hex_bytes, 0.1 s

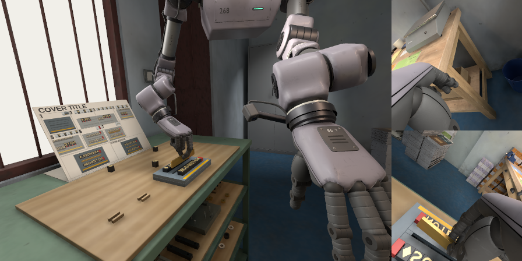R -55 213 615, 3 100 4, 88 -1 -48, 0, tips 15 39 124, 21 55 125, 5 54 125, -12 42 56, -28 39 51. L 154 187 214, 0 100 0, -1 0 100, 96, tips 15 12 123, 26 -105 124, 5 -106 125, -16 -106 122, -40 -102 103. Base. Camera 292, -1 21 98, 100 5 0

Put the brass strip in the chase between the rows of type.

7FE7F68257CB8087BEFFF800800800800800800800800800800800800800800800800800800800800800000800800800800800800800800800800800800800800800800800800
